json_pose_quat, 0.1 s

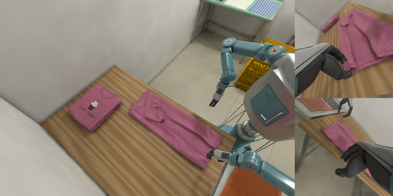R 351 -145 909, 0 0 -100, 69 72 0, 36, tips 15 21 125, 21 72 125, 4 72 125. L 477 232 900, 0 1 -100, -85 52 0, 35, tips 15 -21 124, 21 -72 125, 4 -72 125. Base. Camera 902 398 1864, -6 -55 -83, -99 11 0
{"right": {"position": [0.351, -0.145, 0.909], "rotation": [0.001, 0.374, 0.927, -0.002], "gripper": 0.036, "thumb": [0.015, 0.021, 0.125], "index": [0.021, 0.072, 0.125], "middle": [0.004, 0.072, 0.125]}, "left": {"position": [0.477, 0.232, 0.900], "rotation": [0.003, -0.490, 0.872, 0.002], "gripper": 0.035, "thumb": [0.015, -0.021, 0.124], "index": [0.021, -0.072, 0.125], "middle": [0.004, -0.072, 0.125]}, "base": [0.000, 0.000, 0.000]}

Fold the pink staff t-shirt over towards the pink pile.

{"right": {"position": [0.359, -0.120, 0.908], "rotation": [0.000, 0.446, 0.895, -0.003], "index": [0.021, 0.072, 0.126]}, "left": {"position": [0.483, 0.231, 0.900], "rotation": [0.003, -0.484, 0.875, 0.002], "thumb": [0.015, -0.021, 0.125], "index": [0.021, -0.072, 0.126]}}
